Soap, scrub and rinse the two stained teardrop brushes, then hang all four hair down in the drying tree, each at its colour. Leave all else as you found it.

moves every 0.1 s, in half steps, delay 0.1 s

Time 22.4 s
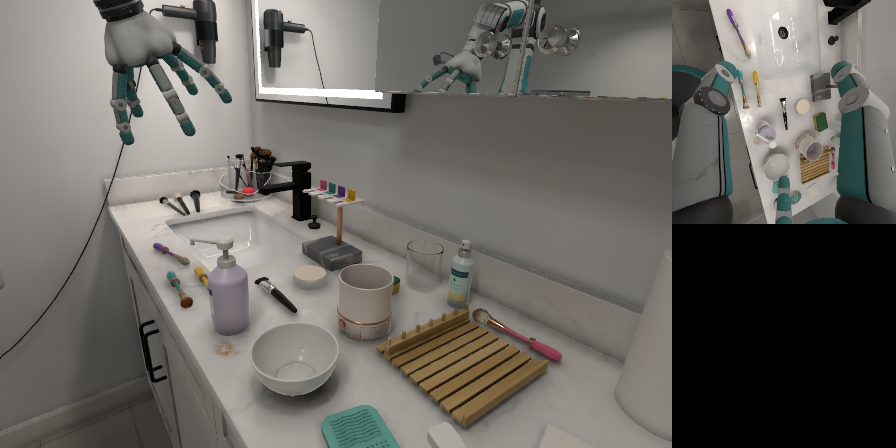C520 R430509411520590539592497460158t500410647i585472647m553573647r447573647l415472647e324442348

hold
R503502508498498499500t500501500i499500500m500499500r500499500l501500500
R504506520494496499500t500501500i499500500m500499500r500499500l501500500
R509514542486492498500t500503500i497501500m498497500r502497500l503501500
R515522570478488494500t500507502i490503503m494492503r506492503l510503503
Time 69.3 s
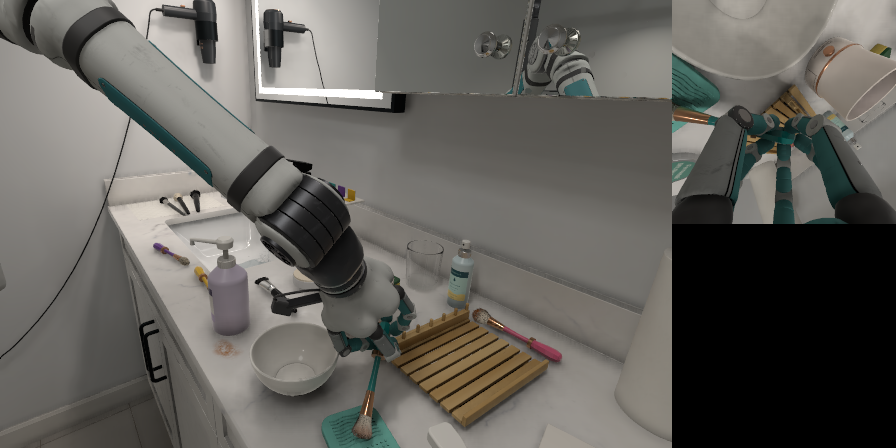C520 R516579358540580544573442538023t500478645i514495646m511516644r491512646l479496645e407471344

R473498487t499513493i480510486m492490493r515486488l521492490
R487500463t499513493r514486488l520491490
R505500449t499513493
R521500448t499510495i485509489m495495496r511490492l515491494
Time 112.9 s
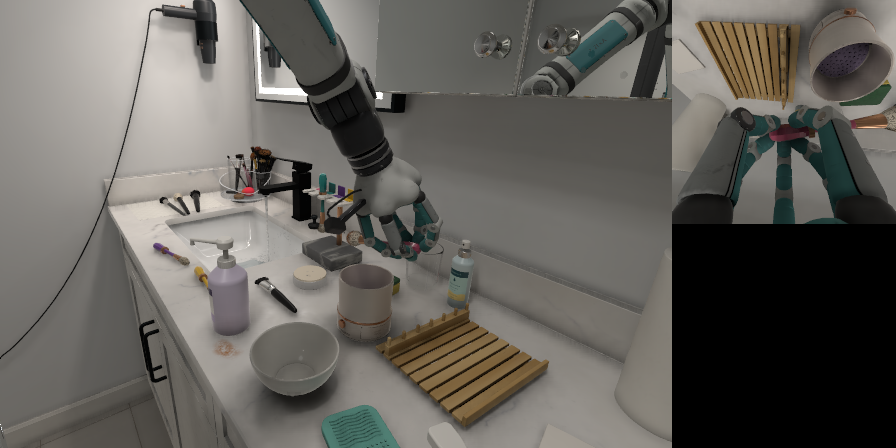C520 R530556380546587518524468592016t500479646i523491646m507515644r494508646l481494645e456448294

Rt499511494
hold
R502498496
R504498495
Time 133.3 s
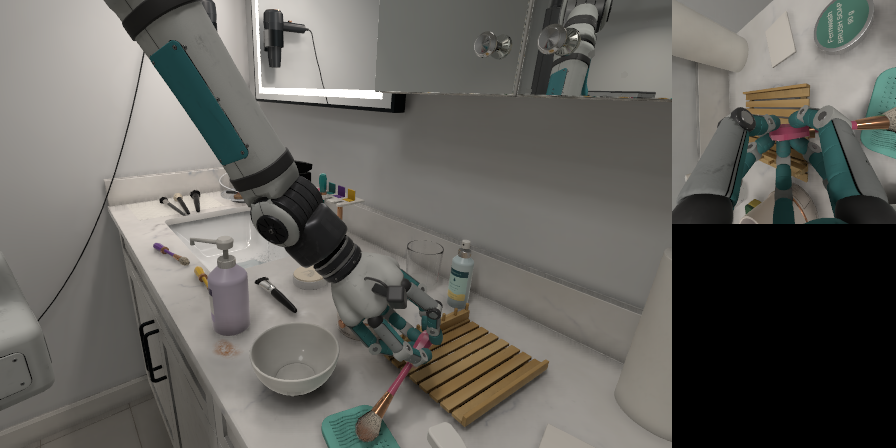C520 R528578352571571498438563546016t500479646i523491645m508514644r493508646l481495644e429450335

R473498487t498515491
R488500465t498515492m504484494l517501491
R507500448t498514492i485515489m504485494r506481487l516501491
R524498445t499510495i490513493m505490497r503485491l511499495
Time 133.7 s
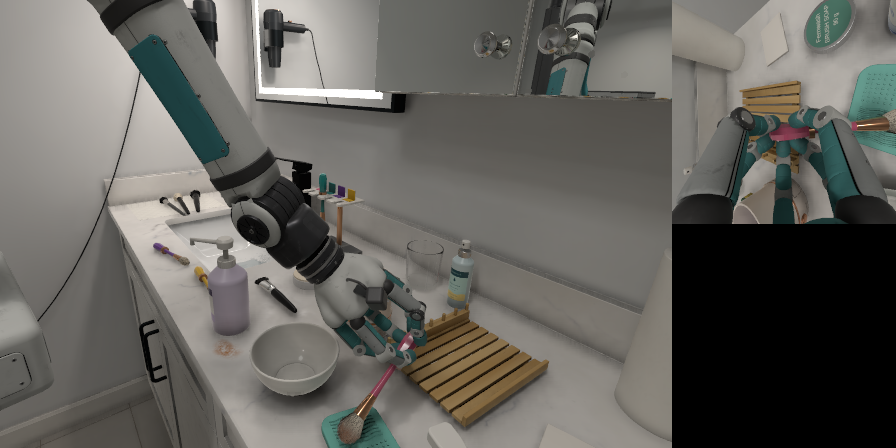C520 R525578347571571498438563546015t500479646i523491645m507514644r493508646l481494644e428449332

R533498458t499511494
R533498483t499511494
R523500511t499511494
R509498536t499511494
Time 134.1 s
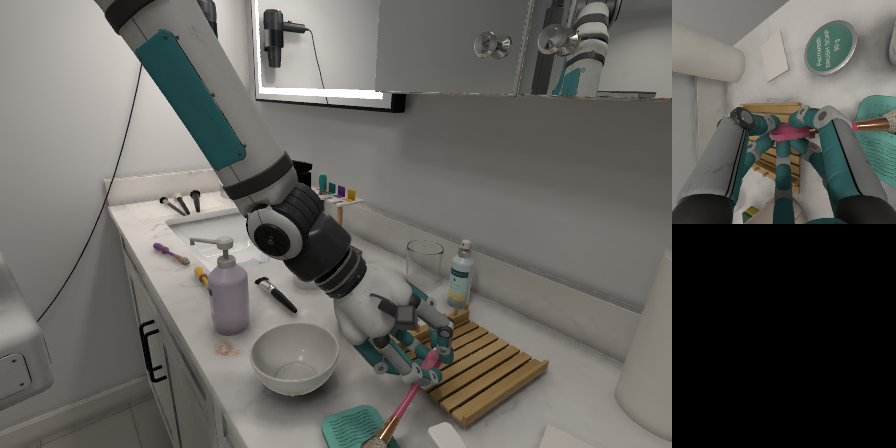C520 R532579342570571498438563546016t500479646i523491645m507514644r493508646l481494645e431450331

R491498551t499512494i489513493r503484491l512500494
R476498550t499513493i487514491m504487496r505482489l514500492
R465498536t498515492i485515490m504485494r506481487l516501491
R464498514t498516491i483515489m503484494r507480486l517501490
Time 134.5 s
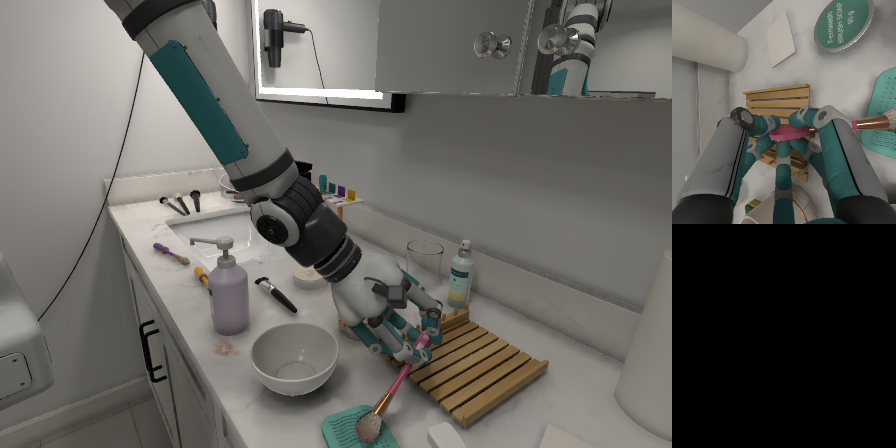C520 R528578352571571498438563546016t500479646i523491645m508514644r493508646l481494644e429450335

R473498487t498515492l517501491
R488498465t498515492
R507500448t498515492i485515489m504485494r506481487l516501491
R524500445t499511495i490513494m505490498r503485492l511499495
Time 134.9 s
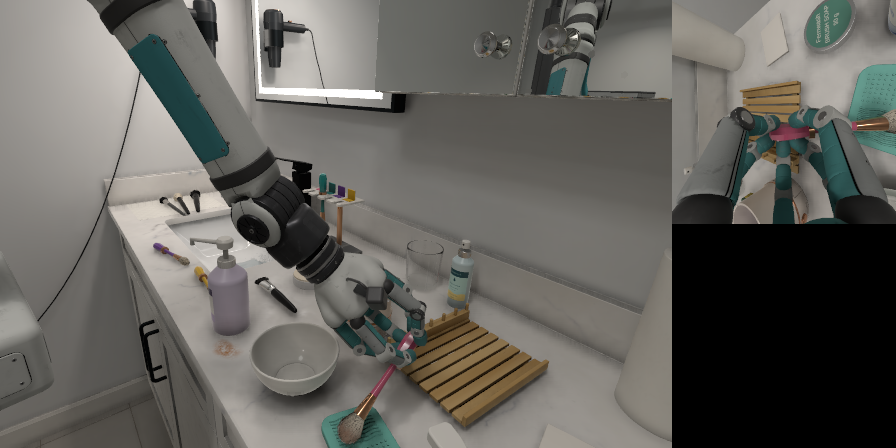C520 R525578347571571498438563546015t500479646i523491645m507514644r493508646l481494644e428449332

R533500458t499511495
R533498483t499511494
R523498511t499512494i489513493m505490497
R509498536t499512494
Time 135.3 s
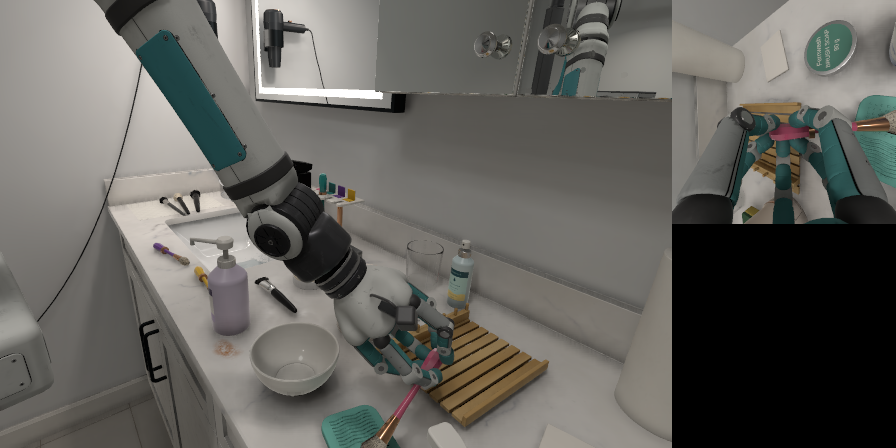C520 R532579342570571498438563546016t500479646i523491645m507514644r493508646l481494645e431450331

R491498551t499512494r503484491l512500494
R476498550t499513493i487514491m505487496r505483489l514500493
R465498536t499515492i485515490m504486494r506481487l516501491
R464498516t498516491i483515489m503485494r507480486l518501490
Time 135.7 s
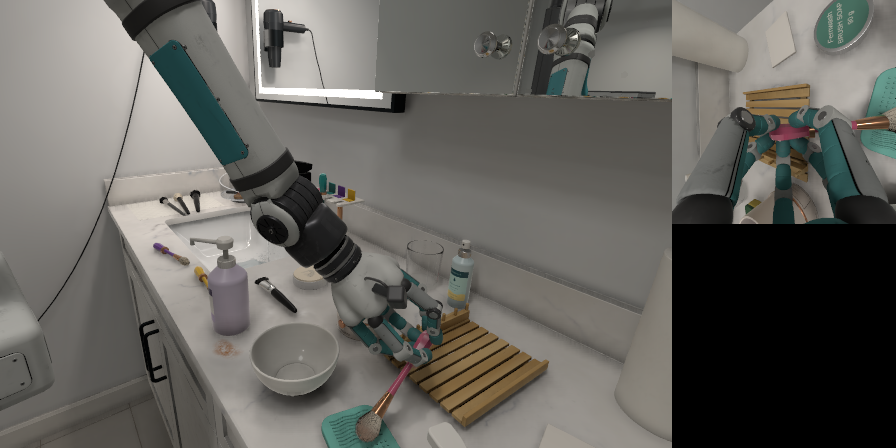C520 R528578352571571498438563546016t500479646i523491645m508514644r493508646l481494645e429450335

R473498487t498516491
R489498463t498516491m504485494l517501491
R507498448t498515492i484515490m504485495r506481488
R523498447t499511494i490513493m505491497r503485491l511499494
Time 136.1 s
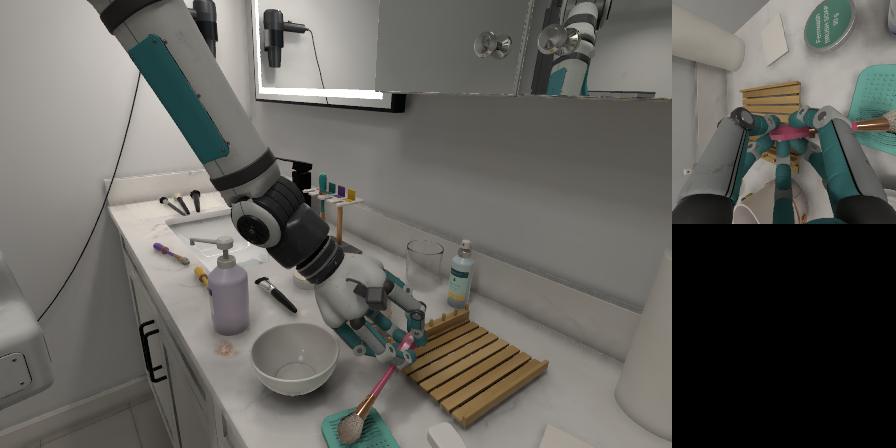C520 R525578347571571498438563546015t500479646i523491645m507514644r493507646l481494644e428449332

R533500460t499511494
R534500481t499511494
R524500510t499512494r503485492
R513498528t499512494m505490498l512499495
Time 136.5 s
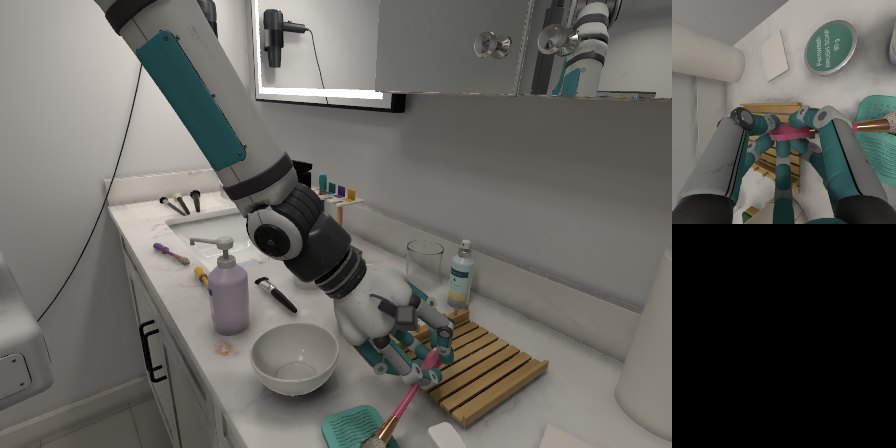C520 R532579342570571498438563546016t500479646i523491645m507514644r493508646l481494644e431450331

R505496522t499512494i489513493
Rt499514493i487514491m504488496r505483489l514500493
Rt499515492i485514490m504485495r506481487l516501491
Rt499512493i488513492m505489496r504484490l513500493
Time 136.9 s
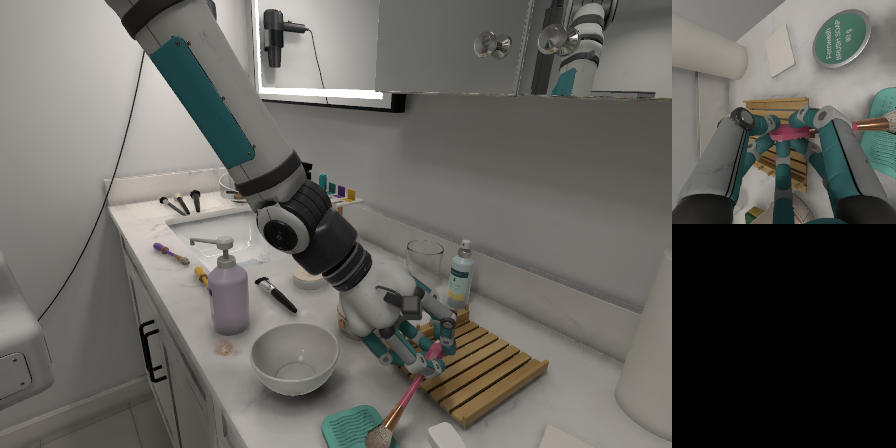C520 R533578345571571498438563546016t500479646i523491645m507514644r493508646l481494644e432451332

R496500505t499511494i489513493m505490497r503485491l511499494
R485500526t499511494
R475498543t499512494m505489497l512499494
R466498539t499514493i486514491m504487496r505483489l515500493
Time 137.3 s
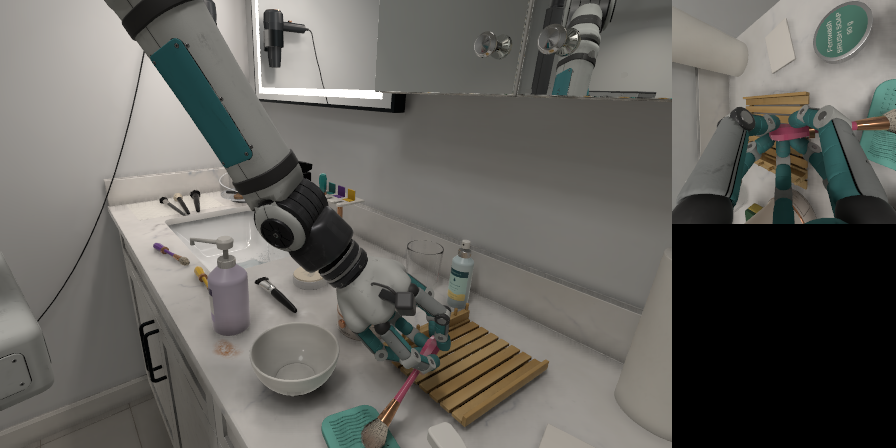C520 R530579350571571498438563546016t500479646i523491645m507514644r493508646l481494644e430450334

R464498518t499515492i484515490m504486495r506481488l516501492
R472498489t499516491i483515489m503485494r507481487l517501491
R486498464t498516491m504485494
R505498449t498516491
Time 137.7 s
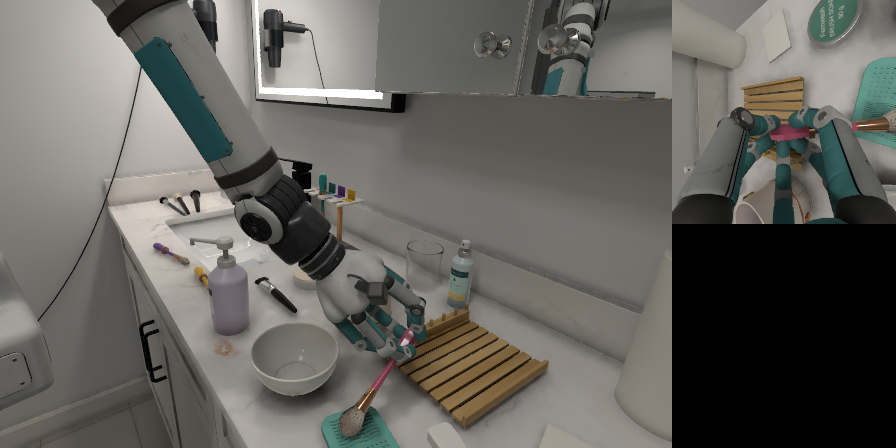C520 R525578350571571498438563546016t500479646i523491645m507514644r493508646l481494644e427449334

R522498446t499511495i490513494m505490498r503485492l511499495
R533500458t499511495
R535498479t499512494i489513493
R525498508t499512494m505490497
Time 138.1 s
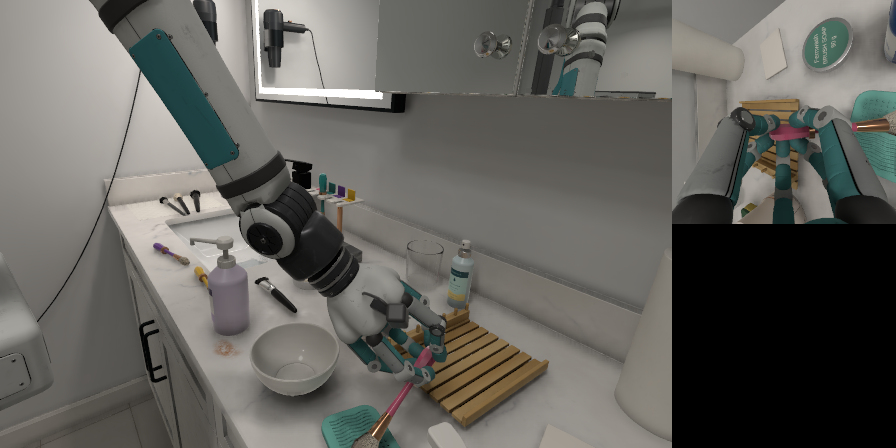C520 R531578341570571498438563546016t500479646i523491646m507514644r493508646l481494645e430450330

R513498533t499512494
R494498550t499512494
R476498550t499513493i487514492m505488496r505484490l514500493
R464498538t499515492i485514490m504486495r506482488l516501492
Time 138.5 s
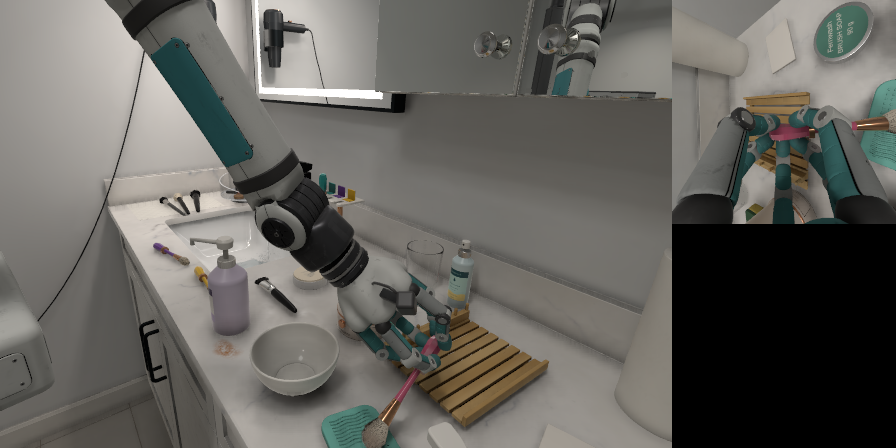C520 R530578350571571498438563546016t500479646i523491646m507514644r493508646l481494645e430450334

R464498518t499516491i483515489m503485494r507481487l517501491
R471498491t499516491
R485500466t498516491m504484494
R506500447t498516491
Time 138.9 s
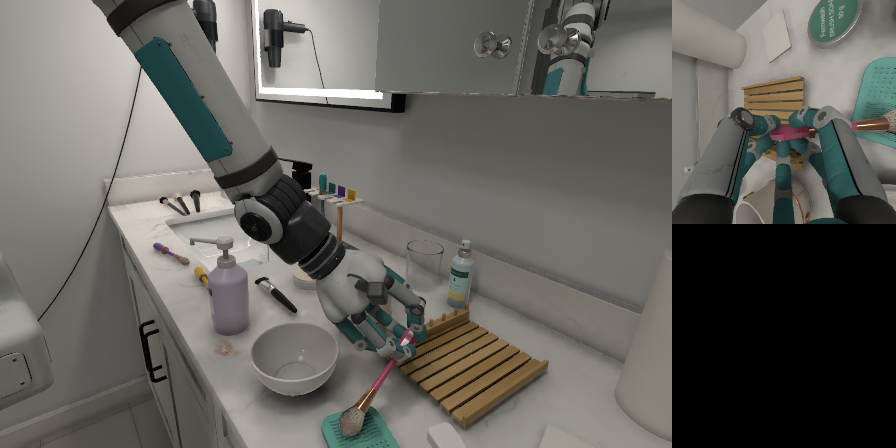C520 R524578350571571498438563546016t500479646i523491645m507514644r493508646l481494645e427449334

R522498444t499511494i489513493m505490497r503486492l511499495
R533498458t499511494
R535498479t499511494
R525500508t499512494
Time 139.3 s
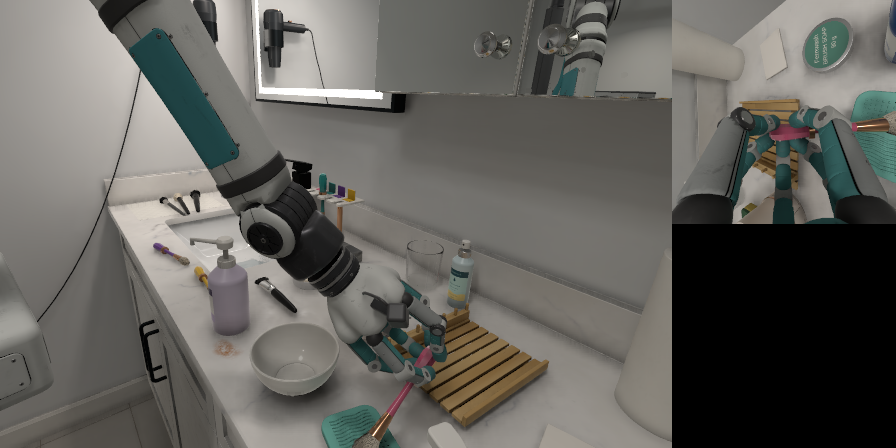C520 R531578341570571498438563547016t500479646i523491645m507514644r493508646l481494645e430450330

R510498534t499512494
R492498549t499512494
R477498551t499513493i487514491m504488496r504484490l513500493
R466498539t499515492i485514490m504486495r506482489l515500492
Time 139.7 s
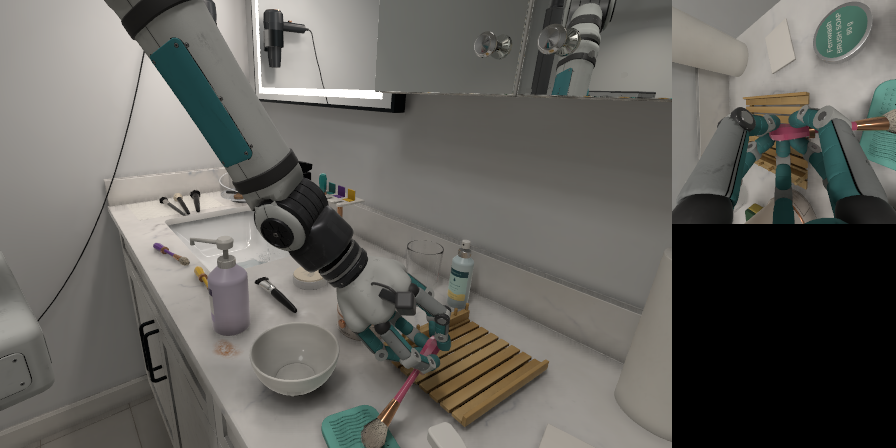C520 R530579350571571498438563546016t500479646i523491646m508514644r493508646l481494645e430450334

R464498518t499516491i483515489m503485494r507481487l517501491
R472498489t499516491
R485500466t499516491m504485494
R505500449t498516491
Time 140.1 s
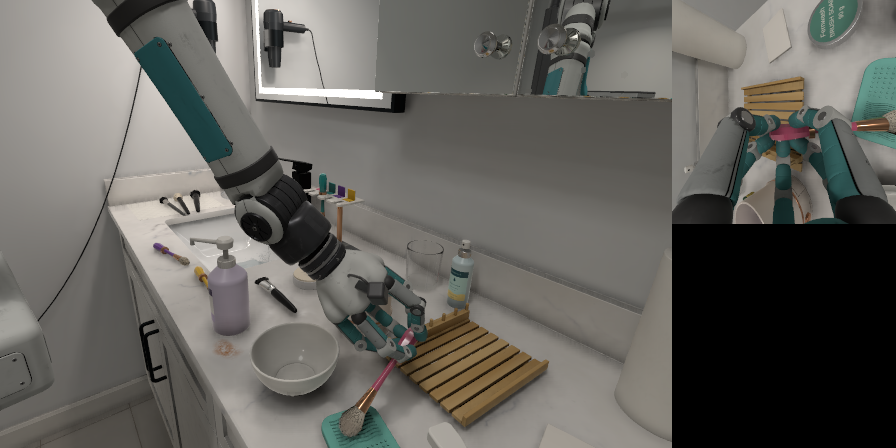C520 R525579350571571498438563546016t500479646i523491645m507514644r493508646l481494645e427449334

R522498446t499511494i489513493m505490498r503486492l511499495
R533498458t499511494
R535498479t499512494
R525500508t499512494m505490497
